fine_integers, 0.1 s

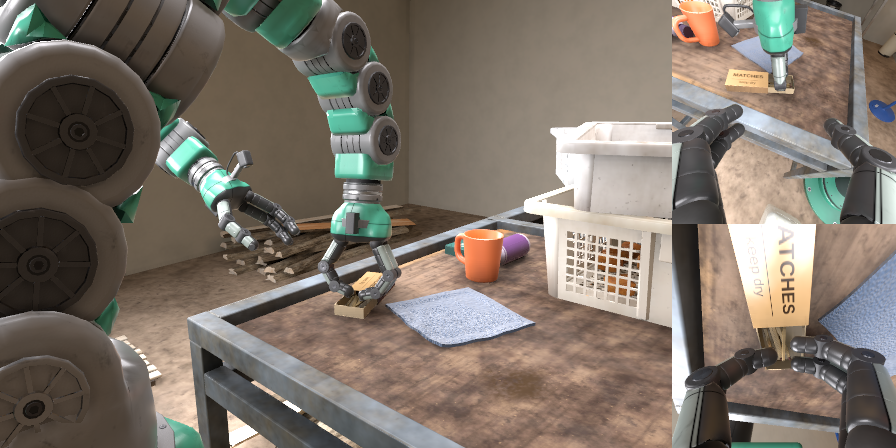R 566 -198 19, -20 -2 -98, 10 -99 0, 12, tips 0 -15 130, 12 14 131, -12 14 131. L 563 -43 100, -5 -82 -57, -99 -2 11, 90, tips 0 54 146, 12 -53 147, -12 -53 147. Camera -129 -559 336, 84 48 -25, 49 -87 -3
56582,-19841,1944,31114,1573,-3137,1214,0,-1508,12964,1151,1417,13063,-1151,1416,13067,56316,-4320,9987,16786,-15532,7552,8962,0,5385,14550,1151,-5299,14694,-1151,-5275,14677

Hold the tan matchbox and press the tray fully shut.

56582,-19840,2044,31115,1573,-3139,1202,0,-1502,12968,1151,1389,13052,-1152,1388,13057,56318,-4321,9989,16787,-15531,7553,8949,0,5430,14560,1152,-5332,14691,-1152,-5301,14706
